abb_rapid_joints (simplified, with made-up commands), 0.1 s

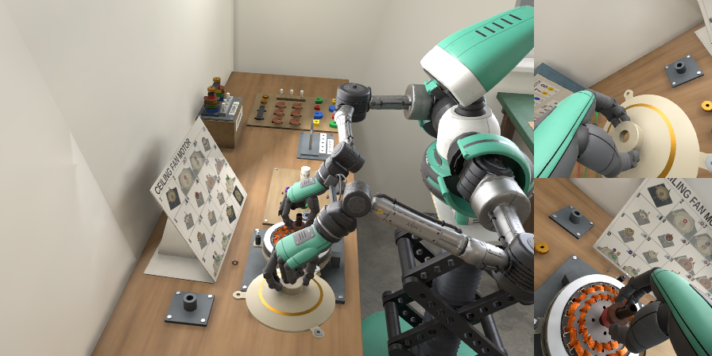R joints 100 -6 -90 86 55 -90 92, 462 184 125, 0 1 -100, 100 0 0, 26, tips 15 26 124, 23 68 126, 5 67 125, -10 43 56, -22 42 51. L joints 112 96 -86 106 78 -73 24, 466 504 220, 0 1 -100, -97 -24 0, 39, tips 15 -20 124, 23 -73 126, 6 -74 125, -10 -43 56, -22 -42 51. Torso joints 230. Base. Camera 456 1283 926, 7 -85 -52, -99 -10 3
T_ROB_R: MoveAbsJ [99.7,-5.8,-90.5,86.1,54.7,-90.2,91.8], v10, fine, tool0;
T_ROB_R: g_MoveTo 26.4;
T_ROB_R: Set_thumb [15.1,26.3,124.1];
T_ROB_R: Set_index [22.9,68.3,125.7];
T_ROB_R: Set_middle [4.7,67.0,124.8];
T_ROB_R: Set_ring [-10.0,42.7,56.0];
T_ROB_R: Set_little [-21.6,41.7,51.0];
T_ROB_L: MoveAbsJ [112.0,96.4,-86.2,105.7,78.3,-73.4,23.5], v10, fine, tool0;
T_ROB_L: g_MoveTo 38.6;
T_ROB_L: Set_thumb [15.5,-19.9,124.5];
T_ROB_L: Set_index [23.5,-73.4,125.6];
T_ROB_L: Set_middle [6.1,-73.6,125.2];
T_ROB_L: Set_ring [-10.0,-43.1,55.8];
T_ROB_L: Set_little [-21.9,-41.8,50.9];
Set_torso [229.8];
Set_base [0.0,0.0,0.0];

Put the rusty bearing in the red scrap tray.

T_ROB_R: MoveAbsJ [100.9,-5.5,-88.9,86.6,55.6,-91.6,91.2], v100, fine, tool0;
T_ROB_R: g_MoveTo 11.5;
T_ROB_R: Set_thumb [18.1,63.2,108.2];
T_ROB_R: Set_index [20.6,46.6,118.5];
T_ROB_R: Set_middle [5.0,49.4,116.9];
T_ROB_R: Set_ring [-10.2,43.0,55.9];
T_ROB_R: Set_little [-20.9,41.5,51.1];
T_ROB_L: MoveAbsJ [112.1,96.5,-86.0,106.0,78.3,-73.6,23.6], v20, fine, tool0;
T_ROB_L: g_MoveTo 23.3;
T_ROB_L: Set_thumb [16.5,-40.8,119.5];
T_ROB_L: Set_index [22.4,-63.2,123.5];
T_ROB_L: Set_middle [6.1,-62.5,122.1];
T_ROB_L: Set_ring [-10.2,-43.4,55.7];
T_ROB_L: Set_little [-21.5,-41.8,50.9];
Set_base [0.0,-0.1,0.0];
